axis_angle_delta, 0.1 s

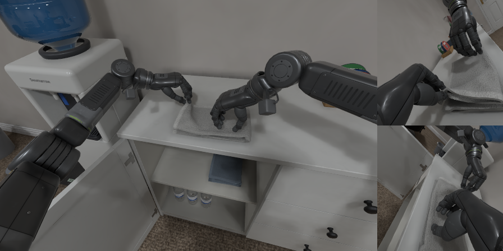R 594 35 420, 7 0 -100, 18 98 1, 30, tips 15 24 124, 21 69 125, 4 69 125, -13 70 121, -28 72 109. L 695 188 422, 19 -47 -86, -33 80 -51, 0, tips 15 -39 126, 22 -54 127, 4 -52 127, -13 -47 122, -27 -49 110. Camera 196 25 790, 70 23 -68, 26 -96 -6

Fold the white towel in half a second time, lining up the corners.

right position: 0.0 0.0 0.0; thumb: 0.0 0.0 0.0; index: 0.0 -0.1 0.0; middle: 0.0 0.0 0.0; ring: 0.0 0.0 0.0; little: 0.0 0.0 0.0
left position: -0.5 0.0 -0.5; rotation: 0.88 0.47 0.00 2.8; thumb: 0.6 -4.5 -2.5; index: -0.3 2.5 -1.2; middle: 0.1 1.4 -0.8; ring: 0.0 0.0 0.0; little: 0.0 0.0 0.0
